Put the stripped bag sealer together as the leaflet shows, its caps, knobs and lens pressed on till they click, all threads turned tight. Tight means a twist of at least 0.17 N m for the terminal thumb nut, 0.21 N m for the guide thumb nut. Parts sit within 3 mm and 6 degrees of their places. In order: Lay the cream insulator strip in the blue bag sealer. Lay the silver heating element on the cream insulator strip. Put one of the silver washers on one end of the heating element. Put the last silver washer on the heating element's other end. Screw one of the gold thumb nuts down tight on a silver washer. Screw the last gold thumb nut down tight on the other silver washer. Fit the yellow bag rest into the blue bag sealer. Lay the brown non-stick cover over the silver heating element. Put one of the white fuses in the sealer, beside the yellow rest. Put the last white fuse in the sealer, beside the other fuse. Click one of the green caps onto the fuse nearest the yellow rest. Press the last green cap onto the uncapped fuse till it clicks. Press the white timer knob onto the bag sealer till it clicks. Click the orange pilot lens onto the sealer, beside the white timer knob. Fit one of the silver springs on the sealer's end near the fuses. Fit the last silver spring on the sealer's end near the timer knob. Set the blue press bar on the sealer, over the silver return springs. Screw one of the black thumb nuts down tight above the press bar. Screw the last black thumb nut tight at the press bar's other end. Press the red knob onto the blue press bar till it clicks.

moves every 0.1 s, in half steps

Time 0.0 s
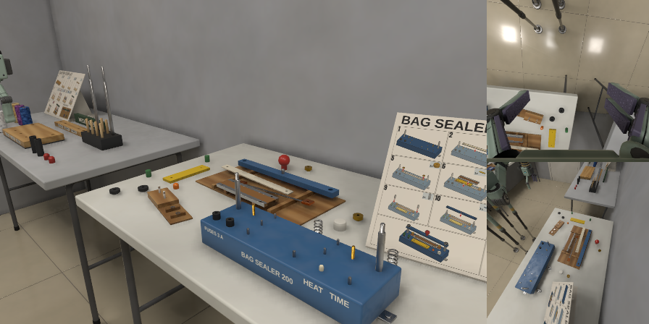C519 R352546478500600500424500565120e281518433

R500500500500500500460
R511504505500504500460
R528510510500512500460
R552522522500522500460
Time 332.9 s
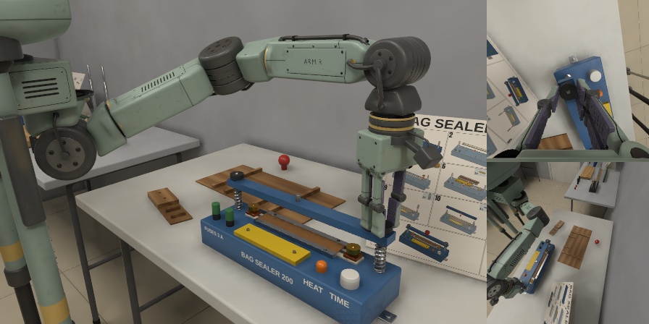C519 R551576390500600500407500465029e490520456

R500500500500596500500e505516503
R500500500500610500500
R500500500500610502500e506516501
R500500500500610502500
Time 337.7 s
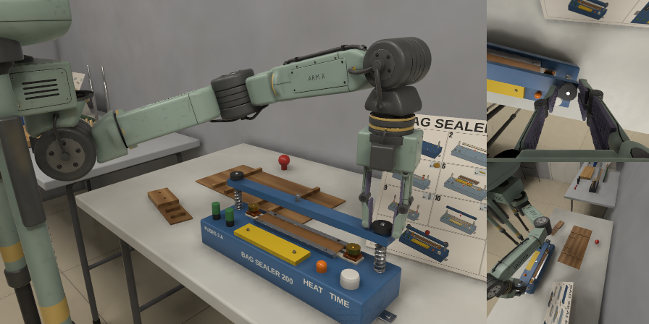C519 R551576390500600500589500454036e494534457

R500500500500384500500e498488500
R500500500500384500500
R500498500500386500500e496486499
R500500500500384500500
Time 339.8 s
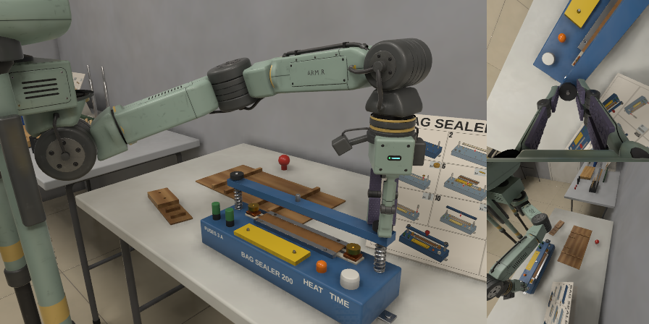C519 R551576390500600500520500598029e493529457

R500500502500566500500e502506500
R500500502500598500500
R502500502500612500500e502510500
R502500502500614500500
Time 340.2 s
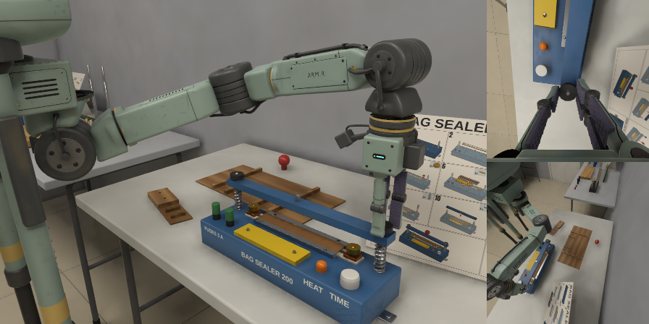C519 R551576390500600500563500577029e493531457

R502500502500612500500e502508500
R502500502500610500500
R502500502500612500500e502506500
R502500502500612500500
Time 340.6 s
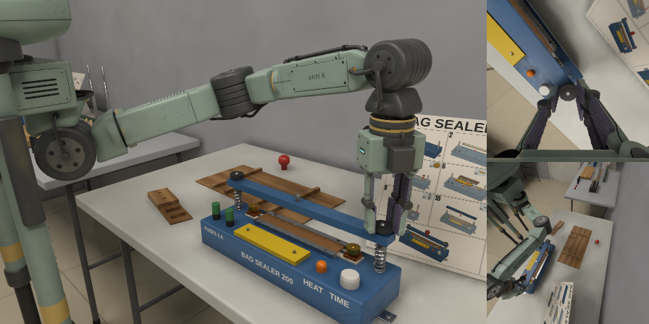C519 R551576390500600500600500509029e494533457

R502500502500612500500e502506498
R502500502500610500500
R502500500500612500500e500504500
R500500500500614500500
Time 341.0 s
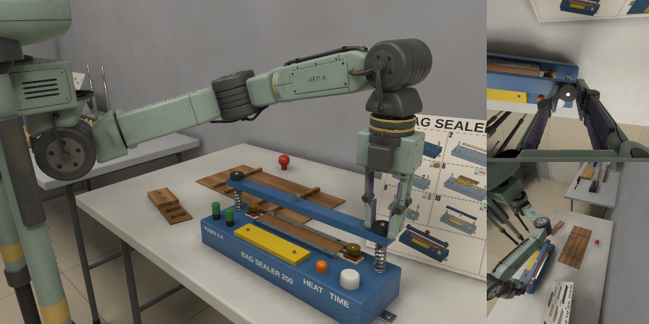C519 R552576390500600500570500429029e494535457

R498500500500614500500
R496500499500592500500e502506500
R496500499500550500500
hold
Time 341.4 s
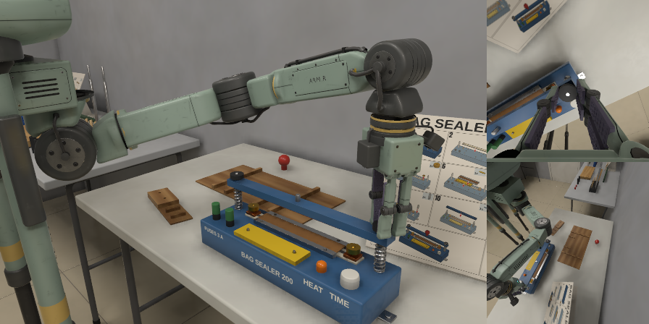C519 R552576390501600500520500402030e494536457

R498500502
R498500502500506502500
hold
hold
